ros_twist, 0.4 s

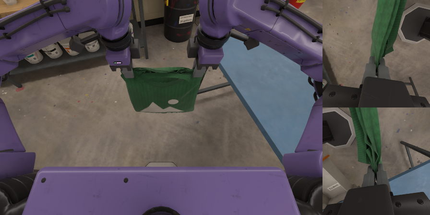R 409 -111 1198, 11 0 -99, 99 3 11, 9. L 408 100 1197, 12 0 -99, -99 -3 -12, 9. Base. Head 0 63. Camera 112 0 1535, 45 0 -89, 0 -100 0

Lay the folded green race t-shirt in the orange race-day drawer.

right_twist: {linear: {x: 0.000, y: -0.001, z: 0.000}, angular: {x: 0.00, y: 0.00, z: -0.01}}
right_gripper: {position: 0.005}
left_twist: {linear: {x: 0.002, y: -0.001, z: -0.001}, angular: {x: 0.00, y: 0.01, z: -0.01}}
left_gripper: {position: 0.005}
cmd_vel: {linear: {x: -0.113, y: -0.001}, angular: {z: 0.038}}
head: {pan: 0.00, tilt: 0.00}
